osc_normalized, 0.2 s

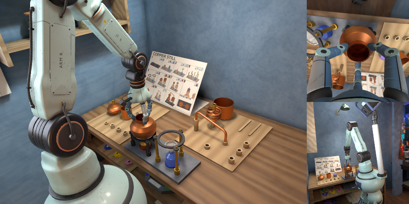R 40 -353 955, -1 -1 -100, 91 -42 0, 52, tips 0 -34 146, 30 18 146, -29 17 146. Base. Camera -579 149 1472, 64 -59 -49, -71 -70 -8

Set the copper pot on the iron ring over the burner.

[0.000, -0.003, -0.026, 0.000, 0.000, 0.000, 0.47, 0.000, 0.000, 0.000, 0.000, 0.000, 0.000, 0.000, 0.000, 0.000, 0.000, 0.000, 0.000]
